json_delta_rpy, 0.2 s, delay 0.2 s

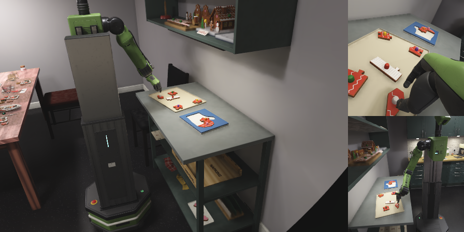R 291 -453 72, 8 -24 -97, -94 -35 1, 15, tips 15 26 125, 15 68 125, 7 44 74, -10 40 66. Base. Camera -1643 -66 835, 86 -22 -45, -27 -96 -5

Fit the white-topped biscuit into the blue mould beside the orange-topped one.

{"arm": {"position": {"x": 0.4, "y": -3.1, "z": -15.4}, "rotation": {"roll": 0.7, "pitch": -0.2, "yaw": -0.3}}}
